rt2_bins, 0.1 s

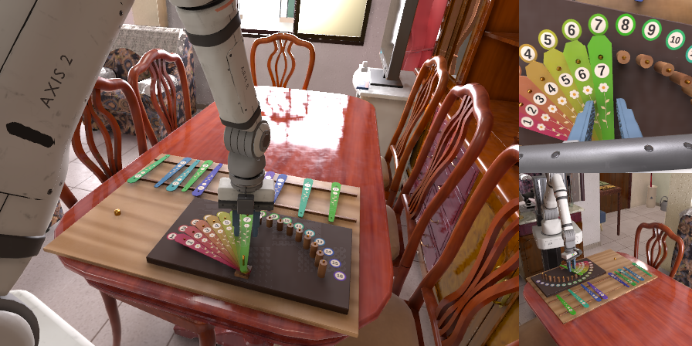R 517 23 58, 0 0 -100, 50 -87 0, 29. Base. Camera 76 -258 513, 75 43 -51, 51 -86 3

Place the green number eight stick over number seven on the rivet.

0 130 127 135 128 128 132 189 128 128 128
